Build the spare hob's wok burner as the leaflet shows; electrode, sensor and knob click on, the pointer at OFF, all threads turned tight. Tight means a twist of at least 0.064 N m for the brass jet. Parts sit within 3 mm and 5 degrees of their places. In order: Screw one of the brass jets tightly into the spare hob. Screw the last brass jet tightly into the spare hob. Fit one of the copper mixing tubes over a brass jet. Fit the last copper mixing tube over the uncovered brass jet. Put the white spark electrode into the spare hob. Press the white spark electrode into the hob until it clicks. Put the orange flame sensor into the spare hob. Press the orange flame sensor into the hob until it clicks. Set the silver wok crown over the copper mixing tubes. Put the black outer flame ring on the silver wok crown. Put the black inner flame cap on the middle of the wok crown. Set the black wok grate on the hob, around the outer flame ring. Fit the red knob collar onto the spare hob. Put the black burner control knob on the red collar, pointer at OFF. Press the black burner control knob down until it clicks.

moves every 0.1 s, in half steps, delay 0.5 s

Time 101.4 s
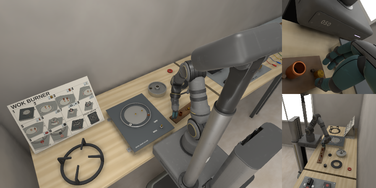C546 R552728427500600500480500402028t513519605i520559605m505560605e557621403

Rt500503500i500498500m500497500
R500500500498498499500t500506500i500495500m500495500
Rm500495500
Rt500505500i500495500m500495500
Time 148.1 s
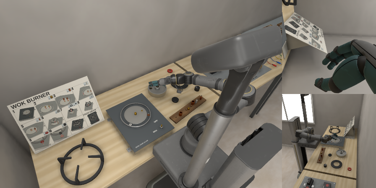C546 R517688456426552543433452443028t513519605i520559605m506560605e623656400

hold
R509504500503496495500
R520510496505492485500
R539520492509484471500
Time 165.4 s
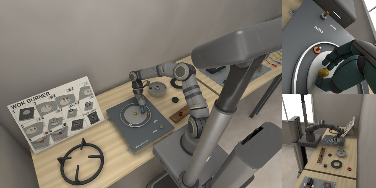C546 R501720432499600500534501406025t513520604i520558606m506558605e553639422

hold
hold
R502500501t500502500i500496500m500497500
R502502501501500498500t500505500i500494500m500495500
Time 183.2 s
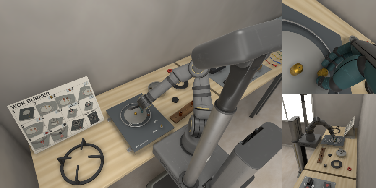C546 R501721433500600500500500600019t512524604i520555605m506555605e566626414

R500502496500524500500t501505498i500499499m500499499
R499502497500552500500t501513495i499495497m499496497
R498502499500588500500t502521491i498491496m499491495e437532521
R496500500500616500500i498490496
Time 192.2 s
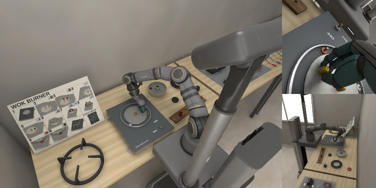C546 R500721433500600499557499418009t510531603i521553605m505551605e550647426

hold
R500496500t500498500i500503500m500503500
R502492501t500495500i500506500m500505500
R502484501i500505500
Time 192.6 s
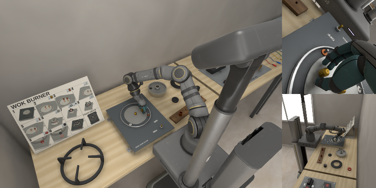C546 R501721433500600499557500418026t513520604i520559605m505559605e551646426

R508480502500498500500
R529478500500490500500
R555480500500480500500
R594484498500468500500
R623488496501456498500
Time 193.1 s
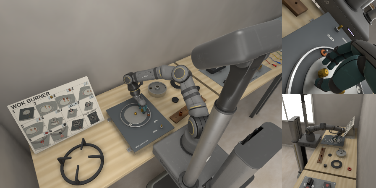C546 R501720433500600499557500418030t513518604i520561606m505561605e551646426

R648492497501450498500e592438468
R656496496501446498500e596438455
R663496497500444500500e596436441
R661498496500442500500e588436426
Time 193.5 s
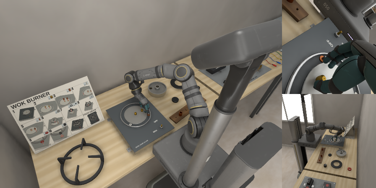C546 R505717433500600499561500421036t513515604i520563606m505563605e554643425

R655498496501446498500
R639498495499450497500
R608498496499462497500
R576498498499472497500
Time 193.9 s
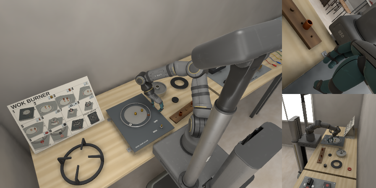C546 R527716432500600500580500440036t513515604i520564606m505563605e569633420

R542498500
hold
hold
hold
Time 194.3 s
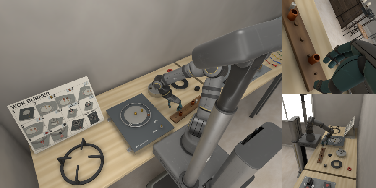C546 R553715432499600501595501468036t513515604i520564606m505563605e583622407

hold
hold
hold
R499500502
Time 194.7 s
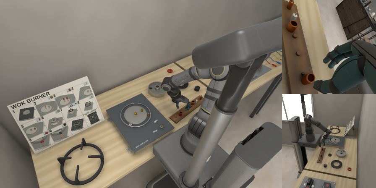C546 R563715431500600500598500480036t513515604i520564606m505563605e585618399

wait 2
R497510501
R497522501
R498540499
R498550499
R500552500499498502500
R499548502
R500536500
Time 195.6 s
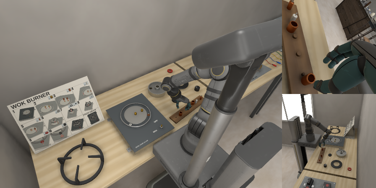C546 R563715431500600500598500480036t513515604i520564606m505563605e585618399

R500524500500500500500
R500514500
hold
hold
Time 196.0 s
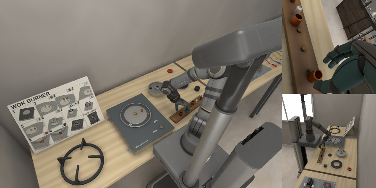C546 R563723431500600500598500480036t513515604i520564606m505563605e585622406

hold
Rt500504500i500496500m500497500
R500498500t500506500i500494500m500495500
Ri500494500m500495500
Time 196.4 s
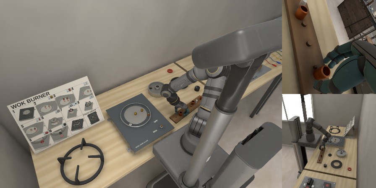C546 R563728431500600500598500480036t513515604i520564606m505563605e585625410

R500498500501502498500t500505500i500494500m500495500
Rt500504500i500494500m500495500
Rt500504500i500494500m500495500
R501500503500500500500t500504500i500494500m500495500
R501498503t500499500i500499500m500495500
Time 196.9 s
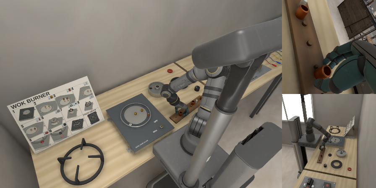C546 R563728431500600500598500480028t513519604i520559606m505560605e585625410

R499496502m500495500
R500490500t500503500i499496499m500499500
R498482499500498500500t501510498i499494499m500499499
R494472499500494500500t501513497i499493498m500498498e502488481
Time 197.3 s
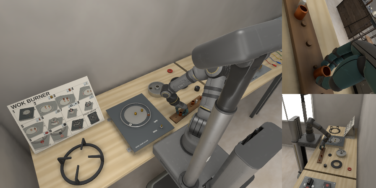C546 R563728431500600500598500480018t513523605i520553606m505554605e585625410

R476468500500478500500m500497498
R454466498500458500500t501511497i499492498m500495498
R425470495498430499500
R401472493498406499500
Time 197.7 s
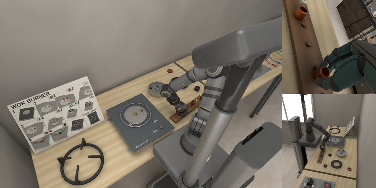C546 R563727431500600500598500480016t513522605i520551606m505551606e585625409

R382476493498390499500
R373476493500382500500e464494501
R368478493499380502500t501512496i498492497
R368478493499378502500t502514496m500495498
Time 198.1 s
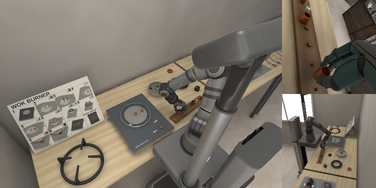C546 R558722431500600501600500495014t512524605i521551606m505551605e584622406

R368480493499378502500t502515496i497491497m500494498
R369480491500378500500
R372482490499378502500i498491497
R374486491499378502500e509518524
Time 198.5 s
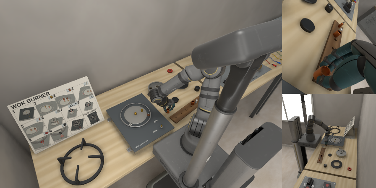C546 R538718430501600500583499555014t512524605i521551606m505551605e577620405

R382488493499384502500e511524532
R391490493499394502500e508528535
R416494496499418502500e504524529
R439496498501442503500e502520523
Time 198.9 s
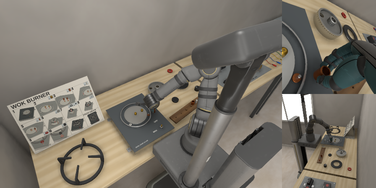C546 R516715428501600500527500596014t512525605i520551606m506551605e574620406

R467498500501468503500
hold
hold
R501500503
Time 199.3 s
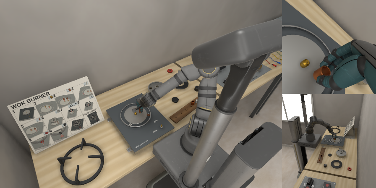C546 R496713426501600500462500593013t512525605i521551606m506551605e575623410

hold
hold
hold
R501500503496500503500
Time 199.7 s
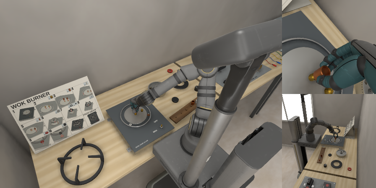C546 R490712426500600501445500583013t512525605i521551606m506551605e575626413

R501502503495500506500
R503506504493500510500
R505510504492500512500
R505518504495500511500
R503524504497500507500t503515495i497490496
R502526501
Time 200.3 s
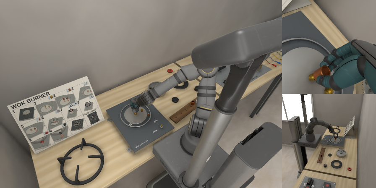C546 R491712426499600500445500584013t512525605i521551606m506551605e575626413

R500526500
R500520500
R500512500
hold
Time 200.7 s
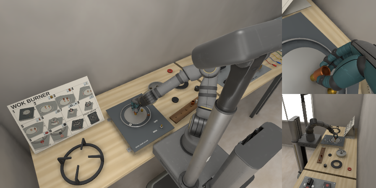C546 R491715426493600496445499584013t512525605i521551606m506551605e578628414

hold
hold
R502504501t501508499i499495499m500497499
Rt500501500i500499500m500499500
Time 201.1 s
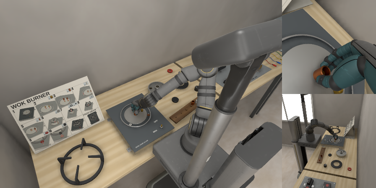C546 R491719426492600496445499584013t513524605i520551606m506551605e577629416

Rt500499500i500501500m500501500
R501502498t500499500i500501500m500502500
R501498498t500498500i500502500m500503500
R501492498t500498500i500503500m500503500
R502484501t500492500i499510499m500510500
R505480503i499511499m500510500
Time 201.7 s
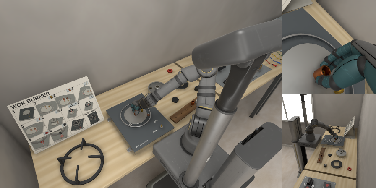C546 R491719426492600496445499584015t513523605i521552606m506551605e576629417

R519478511500504500500t500495500i500508500
R535478523500506500500i500503500
R561484544501512498500e557492474
R581490563501516498500e570496469
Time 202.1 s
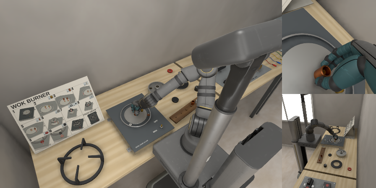C546 R491719426492600496445499584021t513521605i521555606m506554605e576629416

R600496578500520496500e576500465
R611498588500522496500e577500459
R620502588500522496500e573502453
R625502581502520496500e569502447
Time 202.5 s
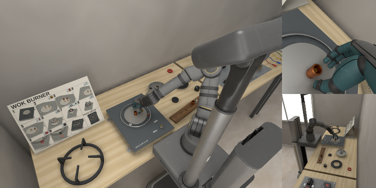C546 R495715428492600496447499585036t513515605i520564606m506563605e580627413

R631502573502520496500e566502440
R636500564502520496500e561502436
R641502553502518496500e557502432
R644502541502518496500e550502426
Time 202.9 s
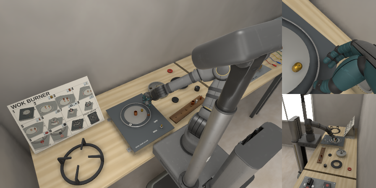C546 R511714441494600497457500590036t513515605i520564606m506564605e592627408

R646502529500518496500e544500421
R648500519500520496500e536502420
R649500508500522496500e531502415
R647500498500522496500e524504416
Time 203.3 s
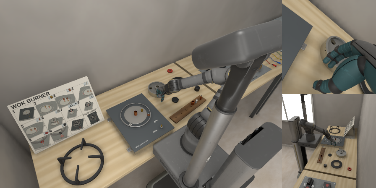C546 R533715453495600498468500595036t513515605i520564606m506564605e604627398

R638502490500520496500e516504419
R621502486500520496500e511504430
R593502486500516496500e506504445
R565500489500512496500
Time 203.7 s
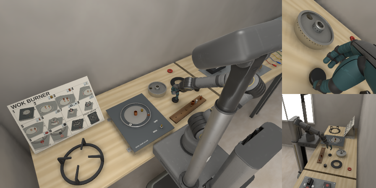C546 R558715458497600499478500598036t513515605i520564606m506564605e612628385

R534500494
R514500498
hold
hold
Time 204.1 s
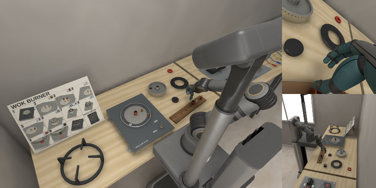C546 R581715457499600499490500599036t513515605i520564606m506564605e616628371

hold
R499510502
R497522501
R497538501
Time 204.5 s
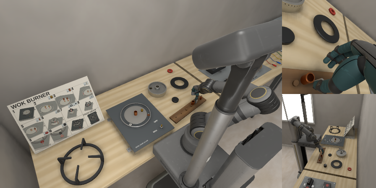C546 R588715455500600499494501600036t513515605i520564606m506564605e616629367

R497548501502500501500
R498550499
R498546499
R497536501
R499526502
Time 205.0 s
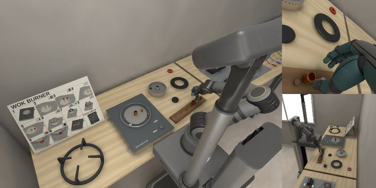C546 R588717455500600499494501600036t513515605i520564606m506564605e616629367

R499514502
hold
hold
hold
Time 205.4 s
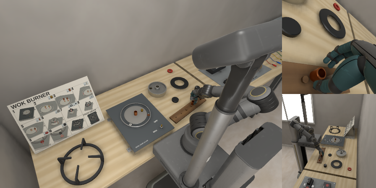C546 R587726455500600500494500600036t513515605i520564606m506564605e620633371

Rt500507500i500494500m500494500
hold
R500500500t499507500i500494500m500494500
Rt499506500i500494500m500494500
Rt500506500i500494500m500494500
Rt500506500i500494500m500494500
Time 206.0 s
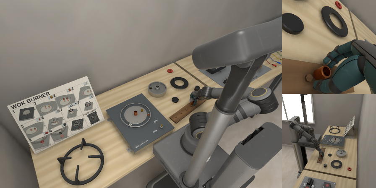C546 R587728455500600500494500600036t513515605i520564606m506564605e622636373

Rt500502499m500499499
Rt501507498i500497499m499497499
R499498502t501513496i499495498m499495498
R499492502t502516495i499494497m499493497
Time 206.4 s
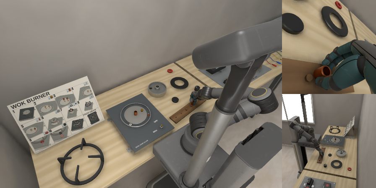C546 R587728455500600500494500600021t513522605i520556606m506556606e622636373

R497482501i499493497e489484495
R493474501i498492497e483478494
R475470506498494499500t501514496e479474501
R452468508498486499500e478474514
